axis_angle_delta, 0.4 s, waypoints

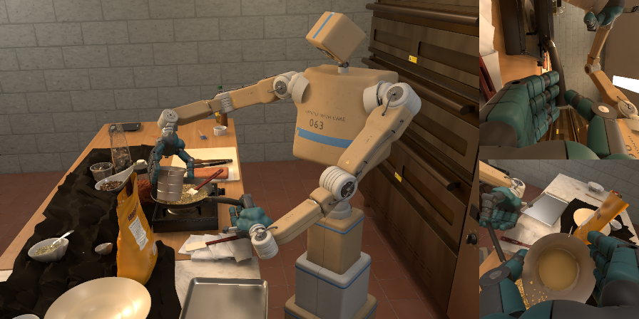R 522 -445 279, 52 65 -56, 85 -49 21, 113, tips 0 -73 180, 43 65 183, 14 65 183, -14 65 183, -43 65 183. L 401 -184 166, -55 -83 0, -1 1 100, 8, tips 0 23 180, 43 -11 183, 14 -11 183, -14 -11 183, -43 -11 183. Camera 1466 777 953, -68 -62 -38, -67 75 -3

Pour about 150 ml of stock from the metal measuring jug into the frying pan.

right position: 0.0 0.0 0.1; rotation: -0.70 -0.71 0.02 0.1; gripper: 9.8; thumb: 0.0 2.2 0.2; index: 0.0 -1.0 0.0; middle: 0.0 -1.0 0.1; ring: 0.0 -1.0 0.1; little: 0.0 -1.0 0.0
left position: 0.0 0.0 0.1; rotation: -0.14 0.41 -0.90 0.1; gripper: 0.0; thumb: 0.0 -1.1 -0.3; index: 0.0 0.6 -0.2; middle: 0.0 0.8 -0.3; ring: 0.0 0.8 -0.3; little: 0.0 0.6 -0.2
